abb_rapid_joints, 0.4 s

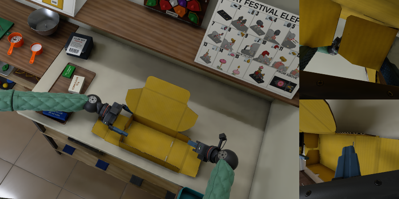R joints 33 47 -38 75 102 -69 -20, 834 -392 99, 14 73 -67, 42 -66 -63, 0. L joints 33 25 -63 83 132 -29 92, 748 -114 68, 20 -97 -14, 97 22 -13, 110. Torso joints 846. Camera 349 -406 1281, 41 22 -89, 60 -80 8
T_ROB_R: MoveAbsJ [33.3,46.8,-37.7,75.3,101.8,-69.0,-20.0], vmax, fine, tool0;
T_ROB_R: g_MoveTo 0.0;
T_ROB_L: MoveAbsJ [33.4,25.3,-62.7,83.2,131.7,-28.8,92.4], vmax, fine, tool0;
T_ROB_L: g_MoveTo 110.0;
Set_torso [846.1];

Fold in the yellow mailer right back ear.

T_ROB_R: MoveAbsJ [44.2,35.2,-40.9,49.0,106.1,-86.9,-24.9], vmax, fine, tool0;
T_ROB_L: MoveAbsJ [33.2,25.3,-62.6,83.1,131.2,-28.8,91.2], vmax, fine, tool0;
